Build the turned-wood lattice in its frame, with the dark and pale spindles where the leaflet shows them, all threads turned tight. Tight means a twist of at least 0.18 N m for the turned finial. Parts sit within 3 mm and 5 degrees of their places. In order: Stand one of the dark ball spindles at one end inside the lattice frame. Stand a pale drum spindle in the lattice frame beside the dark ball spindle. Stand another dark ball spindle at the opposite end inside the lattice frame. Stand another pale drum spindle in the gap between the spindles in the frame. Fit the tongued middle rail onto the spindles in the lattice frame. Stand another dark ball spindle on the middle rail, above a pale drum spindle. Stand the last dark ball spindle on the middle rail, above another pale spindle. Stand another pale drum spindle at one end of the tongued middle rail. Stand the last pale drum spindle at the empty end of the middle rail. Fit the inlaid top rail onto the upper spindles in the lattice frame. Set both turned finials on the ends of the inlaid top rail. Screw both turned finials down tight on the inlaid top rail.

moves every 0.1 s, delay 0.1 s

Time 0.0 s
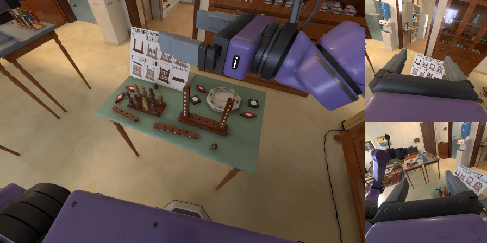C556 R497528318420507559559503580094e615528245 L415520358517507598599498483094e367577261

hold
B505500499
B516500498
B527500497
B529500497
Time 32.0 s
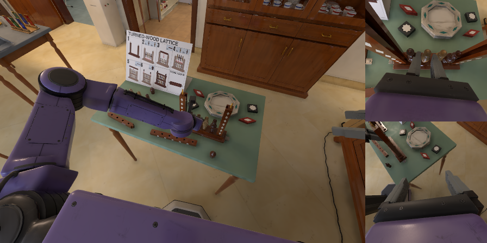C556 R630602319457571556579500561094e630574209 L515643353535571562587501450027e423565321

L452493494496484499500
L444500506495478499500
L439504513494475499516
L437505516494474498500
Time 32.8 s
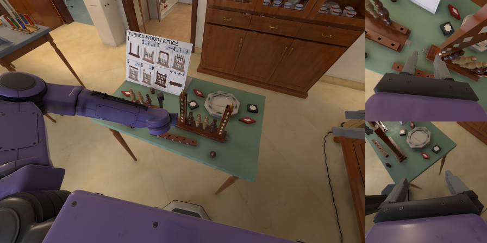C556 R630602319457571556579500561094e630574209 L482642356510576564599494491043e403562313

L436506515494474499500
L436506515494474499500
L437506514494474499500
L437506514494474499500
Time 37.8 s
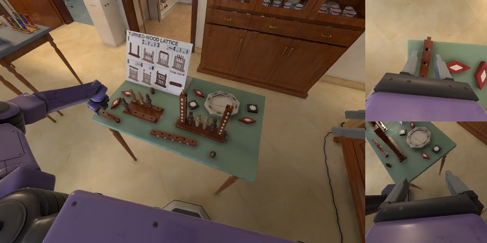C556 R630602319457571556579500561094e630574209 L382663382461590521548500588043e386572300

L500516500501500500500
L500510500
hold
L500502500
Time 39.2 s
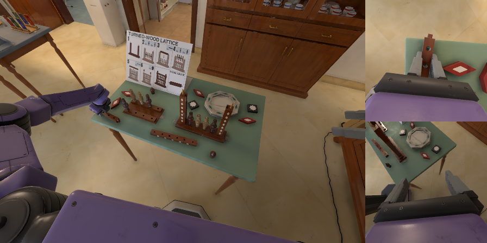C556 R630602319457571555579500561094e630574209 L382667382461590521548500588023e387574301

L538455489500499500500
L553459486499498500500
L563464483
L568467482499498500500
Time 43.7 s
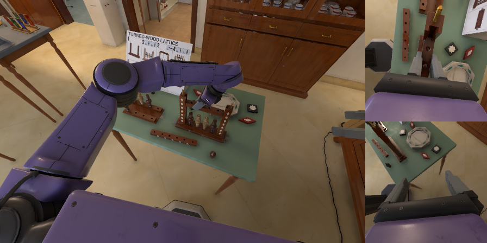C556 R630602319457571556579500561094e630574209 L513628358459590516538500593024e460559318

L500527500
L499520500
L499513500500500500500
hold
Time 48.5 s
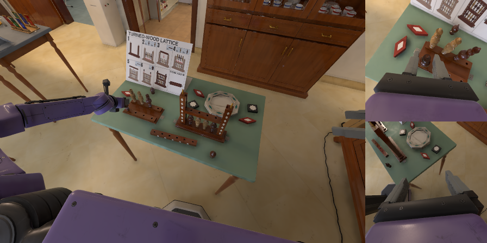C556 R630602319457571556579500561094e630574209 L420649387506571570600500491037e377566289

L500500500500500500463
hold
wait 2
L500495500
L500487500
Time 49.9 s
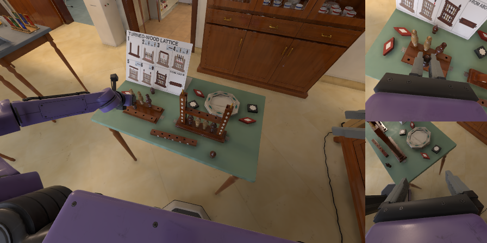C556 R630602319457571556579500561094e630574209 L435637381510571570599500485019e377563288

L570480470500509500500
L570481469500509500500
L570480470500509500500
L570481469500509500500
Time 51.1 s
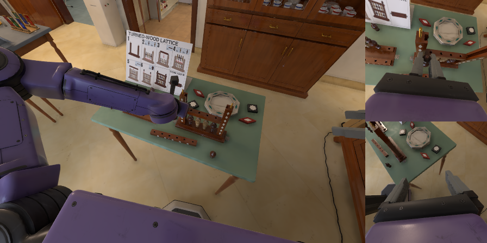C556 R630602319457571556579500561094e630574209 L502618352530571564590501457019e409545312

L558487488500507499500
L547493504
L536498517
L525501524
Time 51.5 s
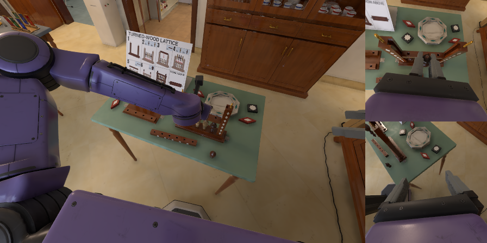C556 R630602319457571556579500561094e630574209 L521614347534571561587501451019e424543316

L516502522500501500500
hold
L504501507
hold
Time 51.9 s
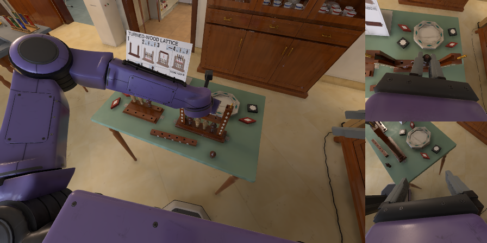C556 R630602319457571555579500561094e630574209 L527614353535571561586501450019e430545317

L500500501
hold
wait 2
L499502500
L499506500500499500500
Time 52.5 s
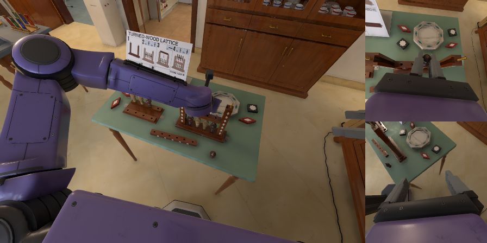C556 R630602319457571556579500561094e630574209 L528614354535571561586501449019e430545318

L499510500
L500512500
L500510500
hold
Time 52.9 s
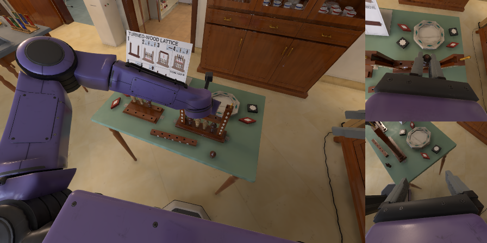C556 R630602319457571556579500561094e630574209 L528617354535571561587501450019e431546318

hold
hold
hold
hold
L499501500499500500510
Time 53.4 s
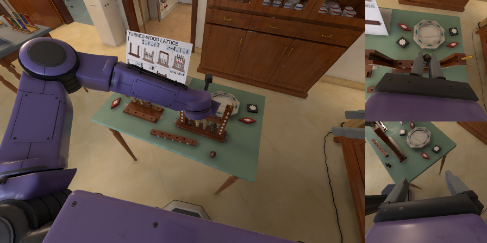C556 R630602319457571556579500561094e630574209 L528618354535571561587501450019e431547319

L499501500499500500508
hold
hold
L498497497
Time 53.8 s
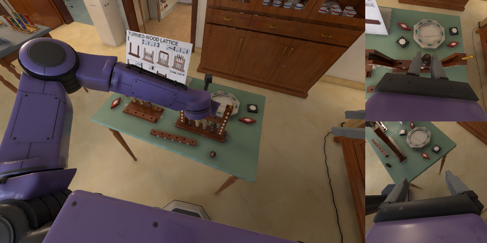C556 R630602319457571556579500561094e630574209 L528618354535571561587500450027e431547318

L495494491
L488489483
L480484475
L467487477501498500500
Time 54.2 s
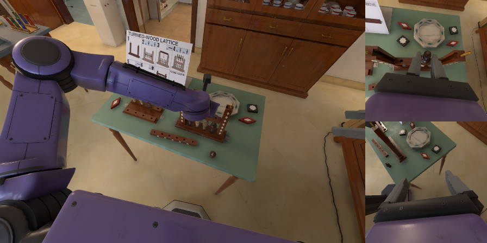C556 R630602319457571555579500561094e630574209 L526616351535572561587500450027e429546318

L453497488501495500500
L441509501500492500500
L433517512500490500500
L430522518500489500509
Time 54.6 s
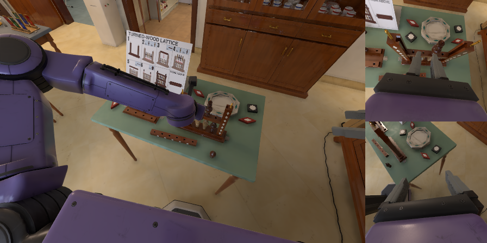C555 R630602319457571556579500561094e630574209 L512615348532571563589500455027e419543315

L430523521500489500500
L431524524500489500500
L433524528500489500500
L436524533500489500500
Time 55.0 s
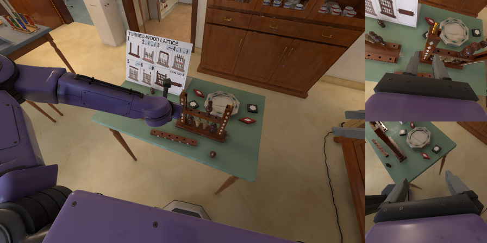C556 R630602319457571556579500561094e630574209 L491622354525571566594500465036e403548309

L438524538500489500500
L441523543500489500500
L443523547501489501500
L445522549501489501500
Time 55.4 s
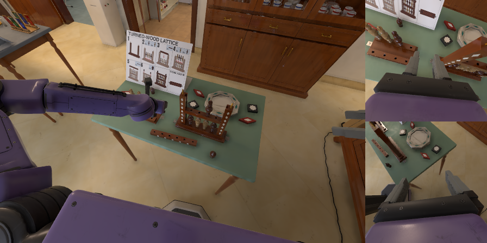C556 R630602319457571556579500561094e630574209 L472629366517571569597499476036e392554303

L446522550501489500500
L452522548501490500500
L460523543500491500500
L472525537500494500500
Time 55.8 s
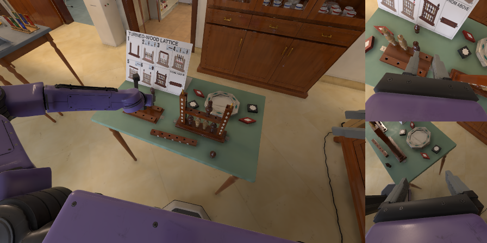C556 R630602319457571556579500561094e630574209 L458636380510570570599500486036e389558302

L484527531
L493527526
L499525521
L501520516
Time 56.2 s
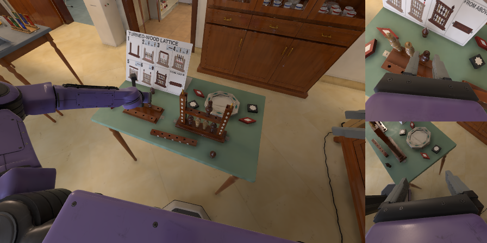C556 R630602319457571556579500561094e630574209 L450645391506570571600500491036e392561305

hold
hold
hold
hold
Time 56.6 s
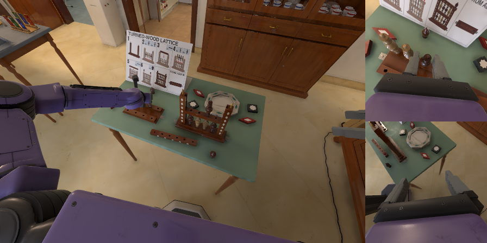C556 R630602319457571556579500561094e630574209 L451649395506570571600500491036e395564308

hold
L501500500500500500464
hold
hold
hold
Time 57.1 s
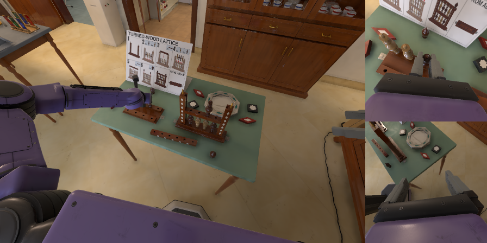C556 R630602319457571556579500561094e630574209 L451649395506570571600500491019e396564308

L500496500
L500488500
L503479496
L509473488500502500500
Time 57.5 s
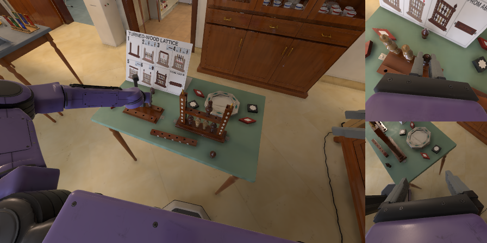C556 R630602319457571555579500561094e630574209 L451647395507570571600500491019e395563308

L518470476500505500500
L529472462500507500500
L537474452500509500500
L542475447500510500500
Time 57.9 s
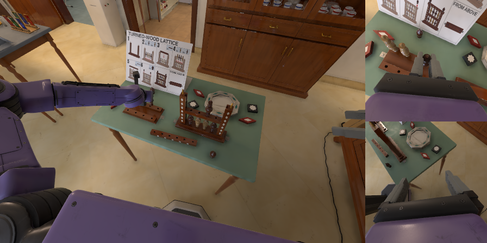C556 R630602319457571555579500561094e630574209 L457638387510570570599500486019e393559305

L545475446500511500500
L548475447500512500500
L550475449500512500500
L554475452500512500500
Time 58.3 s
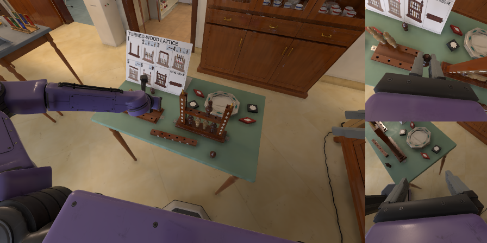C556 R630602319457571555579500561094e630574209 L470631371518570569597500475019e391555303

L557474457500512500500
L560474462500512500500
L562473466499512500500
L564473469499511500500
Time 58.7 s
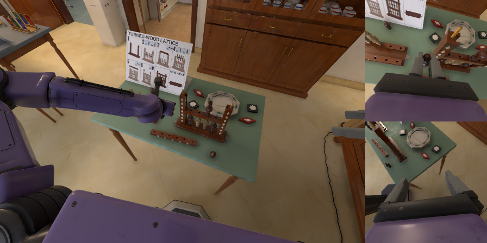C556 R630602319457571556579500561094e630574209 L487623358526570567593500463019e397550306

L564474475500511500500
L561477482500510500500
L553483494500509500500
L543491508
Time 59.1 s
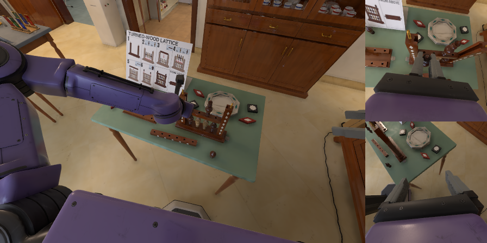C556 R630602319457571556579500561094e630574209 L507615350533570563588501453019e410544312

L532497519
L523501524
L515502521
L508501514
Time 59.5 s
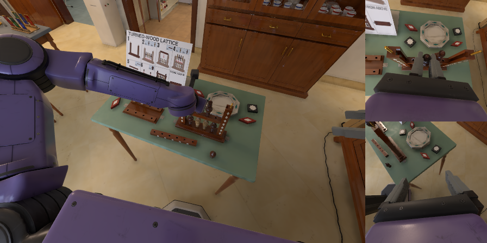C556 R630602319457571556579500561094e630574209 L517614355535571561586500450019e419543315

hold
hold
hold
hold
L499504501
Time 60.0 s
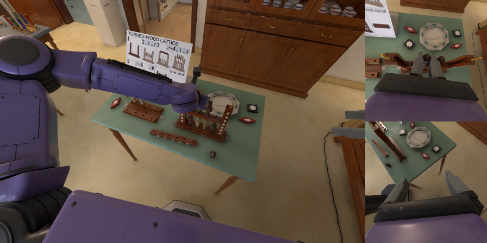C556 R630602319457571556579500561094e630574209 L519614358536570561586500450019e421544316

L499507501
L499511500
L500512500
L500509500
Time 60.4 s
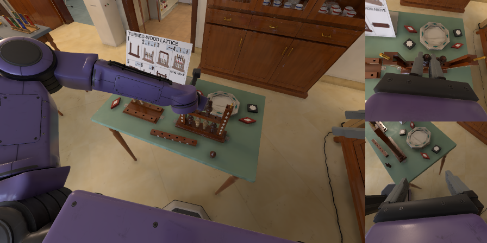C556 R630602319457571556579500561094e630574209 L518616358536570561586500450019e421545316

hold
hold
L500501499
hold
hold
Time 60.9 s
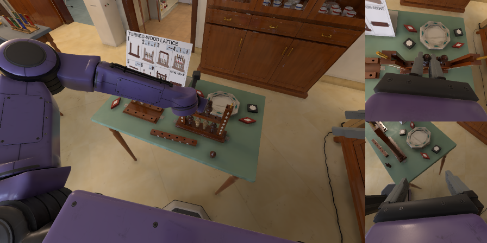C556 R630602319457571556579500561094e630574209 L518618358536570562586500450019e422546317

L500501500500500500510
L500501500500500500508
hold
hold
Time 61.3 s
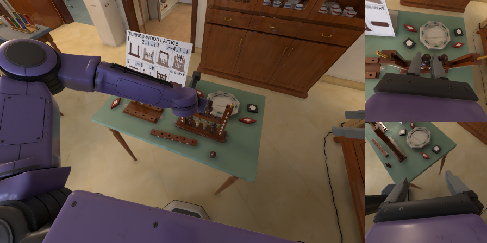C556 R630602319457571556579500561094e630574209 L518618358536570562586501450027e422546317

L498498496
L494494490
L487488482
L479483474
L467486474500498500500
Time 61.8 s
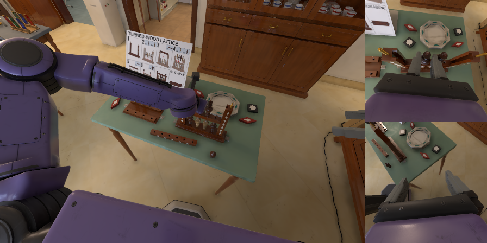C556 R630602319457571556579500561094e630574209 L517617355536570562586501450027e420545316

L453497483500495500500
L442508499500492500509
L436517516500490500500
L434522528499489500500
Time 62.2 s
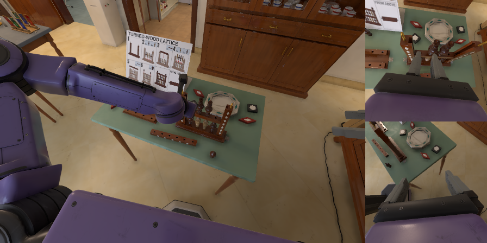C555 R630602319457571556579500561094e630574209 L505614350534570563588500453032e409543311

L434524534500489500500
L434524536500489500500
L434524537500489500500
L434523537500489500500
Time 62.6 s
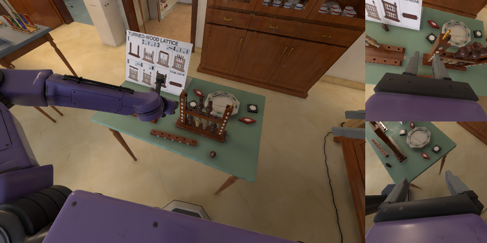C556 R630602319457571556579500561094e630574209 L488620358527570566592500462036e395549305

L435524538500489501500
L436523540500489500500
L437523542501489500500
L438523544501489500500
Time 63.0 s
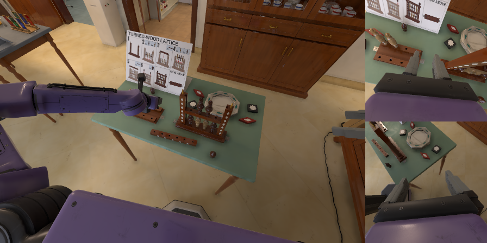C556 R630602319457571556579500561094e630574209 L465628371519570569596500474036e387555299

L439523545501488500500
L445523544500489500500
L454523541500491500500
L468525536500493500500
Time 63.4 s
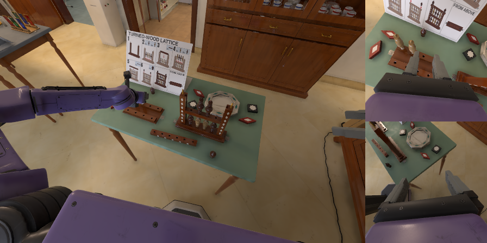C556 R630602319457571556579500561094e630574209 L447635385511570571599500485036e384559297

L481527531
L492528526
L498526522
L501520516
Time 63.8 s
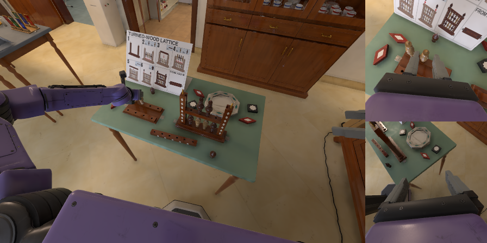C556 R630602319457571556579500561094e630574209 L439644395506570571600500491036e388562301

L502513510
hold
hold
hold
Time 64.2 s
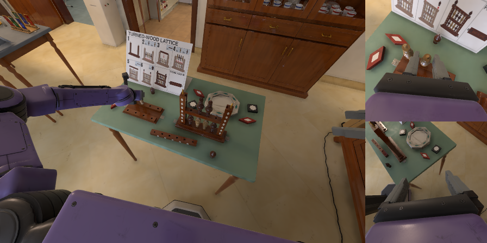C556 R630602319457571556579500561094e630574209 L439649399506570572600500492036e392564305

hold
L500500500500500500464
hold
hold
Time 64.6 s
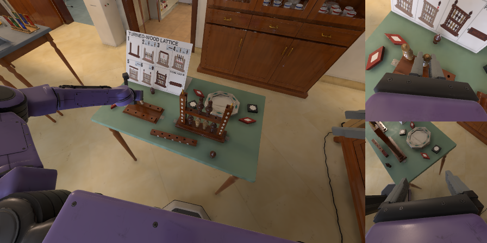C556 R630602319457571556579500561094e630574209 L439649400506570572600500492019e392565305

hold
L500498500
L500491500
L502482498
L509475491500502500500
L519472482500504500500
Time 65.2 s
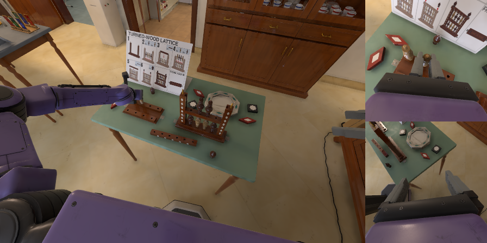C556 R630602319457571555579500561094e630574209 L439647399506570572600500492019e391564305

L532474469500506500500
L543476459500508500500
L550479452500510500500
L553480448500511500500
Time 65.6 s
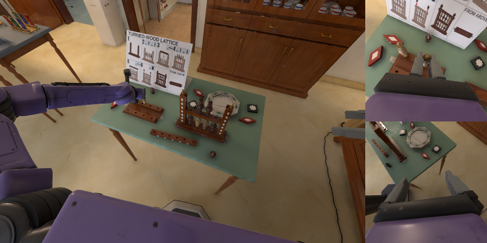C556 R630602319457571556579500561094e630574209 L447639392510569571599500486019e389560302

L555480447500511500500
L556480447500511500500
L557481449500511500500
L559480451500511500500
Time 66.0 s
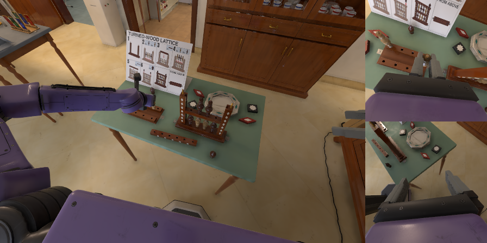C556 R630602319457571555579500561094e630574209 L463633376518569570597500475019e388557301

L561481454500511500500
L563480457500511500500
L565480461500511500500
L567480464499511500500
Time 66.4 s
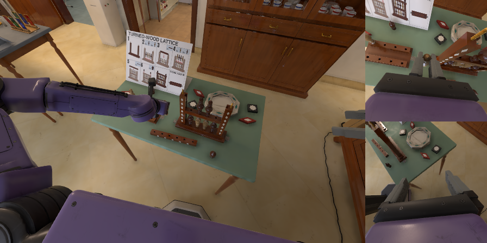C556 R630602319457571556579500561094e630574209 L481627361526569568593500464019e394552305

L569479467499511500500
L570479470500511500500
L571479471500511499500
L570480472500510499500
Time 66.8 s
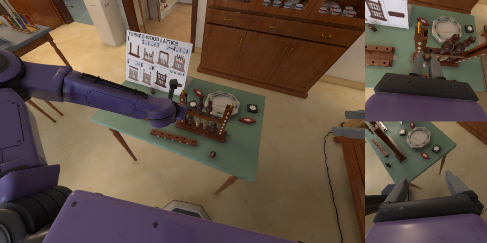C556 R630602319457571556579500561094e630574209 L502620351533570564589500454019e408546312

L567482477500510499500
L562485485500509500500
L553490499
L543496512
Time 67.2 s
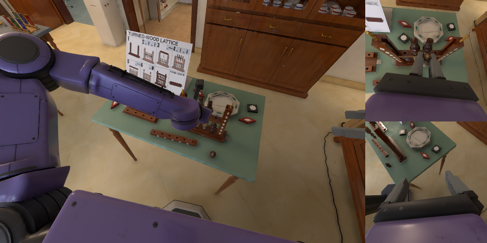C556 R630602319457571556579500561094e630574209 L520615344539569561584500446019e424543316

L533500519500502499500
L524502521
L515502516
hold
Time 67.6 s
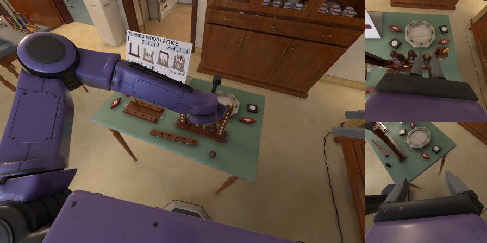C556 R630602319457571556579500561094e630574209 L535614347541570559582500443019e434544318

L502500505500500500500
hold
hold
hold
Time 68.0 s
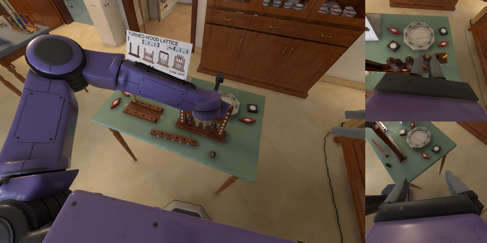C556 R630602319457571556579500561094e630574209 L537614350542569559582500442019e436545318

L500503500
L500507500501500501500
L500511500
L500513500
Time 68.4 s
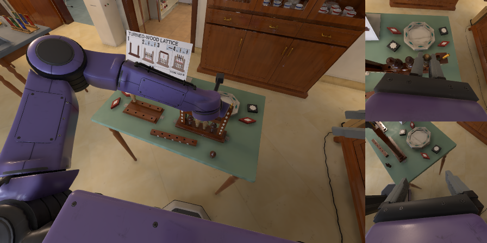C556 R630602319457571556579500561094e630574209 L537615350541570559582500442019e436545318

L500510500
hold
hold
hold
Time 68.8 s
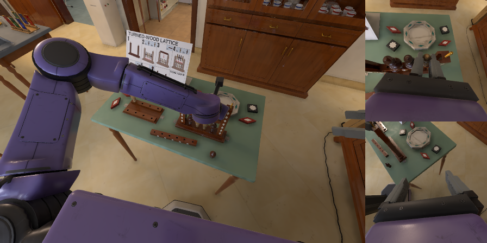C556 R630602319457571556579500561094e630574209 L537618350541569559582501442019e437547319

hold
L500501500499500500510
L500501500499500500505
L500500499
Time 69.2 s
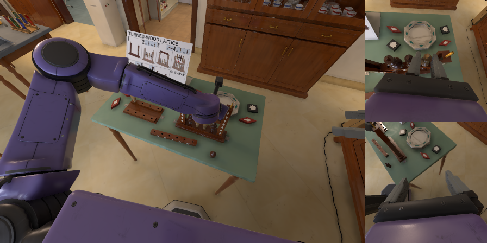C556 R630602319457571556579500561094e630574209 L537618350541569559582501443028e437547319

L497496493
L490490487
L479485479
L468484477501499500500
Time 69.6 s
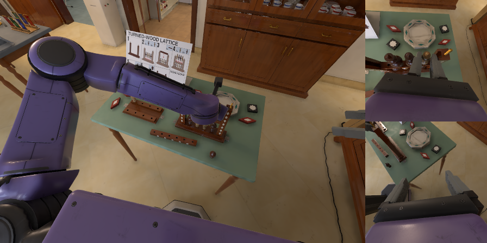C556 R630602319457571556579500561094e629574209 L535617348541570559582501442024e436546318

L453491488500496500500
L441501503500493500512
L432510517500491500500
L427516524500490500500
